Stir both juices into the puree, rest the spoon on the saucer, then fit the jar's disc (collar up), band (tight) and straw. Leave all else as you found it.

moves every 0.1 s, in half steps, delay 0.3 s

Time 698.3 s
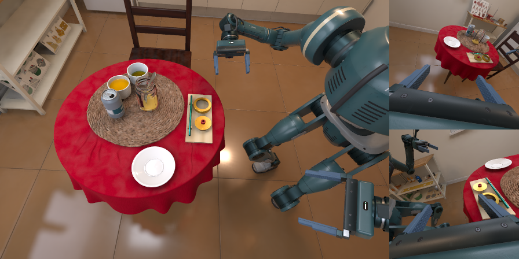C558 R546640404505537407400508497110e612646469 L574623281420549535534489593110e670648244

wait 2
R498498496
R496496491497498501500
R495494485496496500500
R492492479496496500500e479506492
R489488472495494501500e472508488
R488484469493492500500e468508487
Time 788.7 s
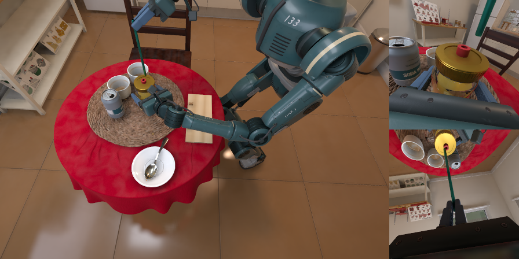C558 R462584387425565487516499401006e506557469 L459654388439527575578500563084e566654345

hold
hold
hold
hold
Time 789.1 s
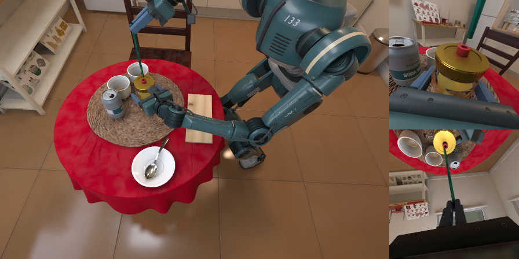C558 R461585386425564486518500402006e506558468 L459654388439527575578500563084e566654345

R499502497
R500504493
R500508493
R499510497
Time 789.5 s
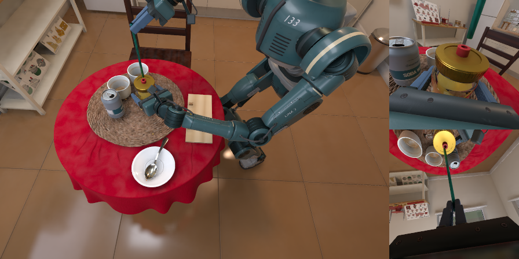C558 R461585386425564486518500402006e506558468 L459654388439527575578500563084e566654345

R500512500
R500512500
R500512500
R500512500
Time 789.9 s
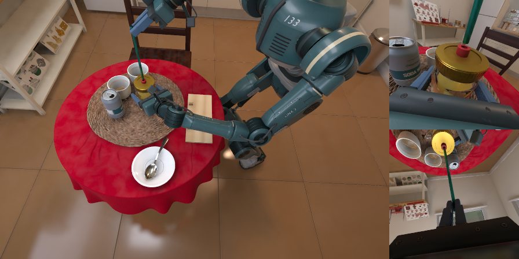C558 R461587385425564486518500402006e506558467 L459654388439527575578500563084e566654345

R500510500
R500510500
R500508500
R500504500
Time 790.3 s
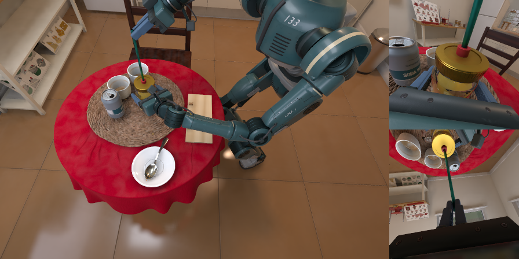C558 R461590385425564486518500402006e505559467 L459654388439527575578500563084e566654345

hold
hold
R500516500
R500534500
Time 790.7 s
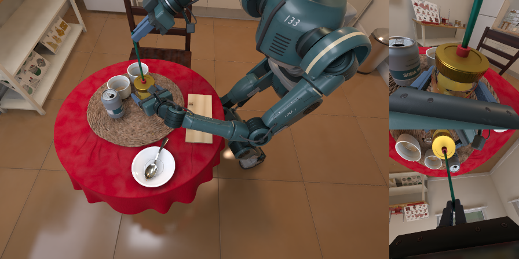C558 R461591385425564486518500402006e505560467 L459654388439527575578500563084e566654345

R500556500
R500572500
R500580500
R502578501
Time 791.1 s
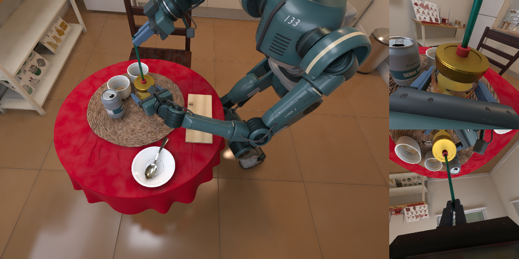C558 R461596385425564486518500402006e504561467 L459654388439527575578500563084e566654345

R502572501
R500564500
R501548498
R500530500498500499527
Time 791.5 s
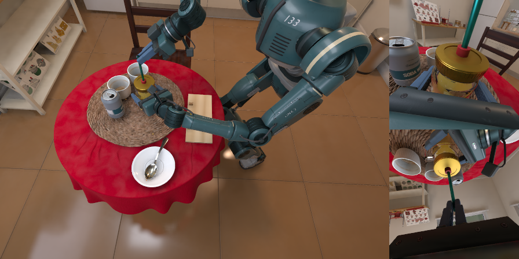C558 R461614385424564486518500402006e501568466 L459654388439527575578500563084e566654345

R500512500
hold
hold
R500500500
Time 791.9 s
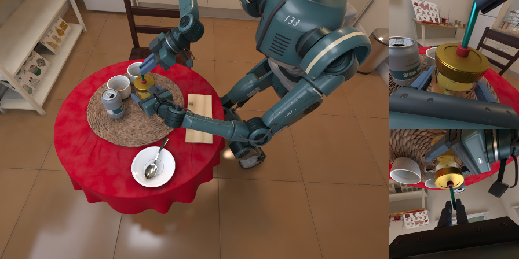C558 R461623385425564486518500402015e500573466 L459654388439527575578500563084e566654345

hold
hold
hold
hold
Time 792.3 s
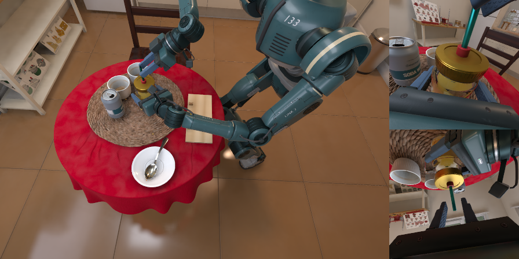C558 R461623385425564486518499402033e499573466 L459654388439527575578500563084e566654345

hold
hold
R512498503 L500500500500500500524
R526496507
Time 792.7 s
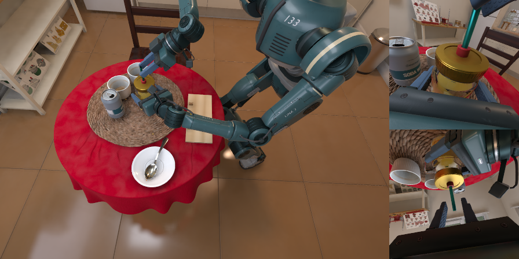C558 R461623385425564486518500402033e499573466 L459654388439527575578500563084e566654345

R548490510
R567486513500500500526
R579480516
R583474518502500501500 L501500498
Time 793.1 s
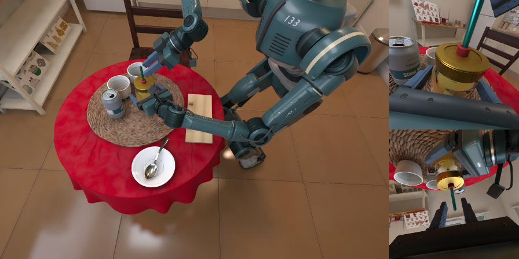C558 R465622386425564486518499402033e500573466 L459654388439527575578500563102e566654345

R579472516e516464493 L507498493
R571470515 L516492482
R552476511 L529486464
R531486507 L541480448
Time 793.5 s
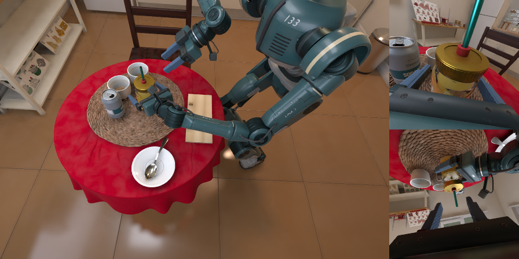C558 R483617389424564486518500402059e501568466 L459654388439527575578500563108e566654345

R513494501 L547470442
R504500500 L546458444
L542452451
L535452458
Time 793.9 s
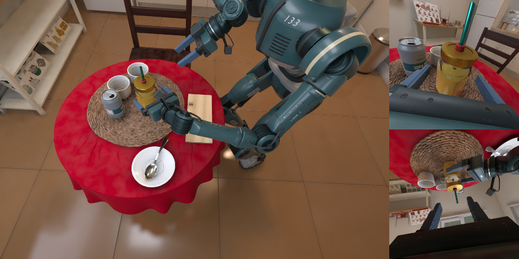C558 R493613391424564486518500402059e504562465 L466651379439527574577500563108e571655339

L525462471
L514476481
L505490491
hold
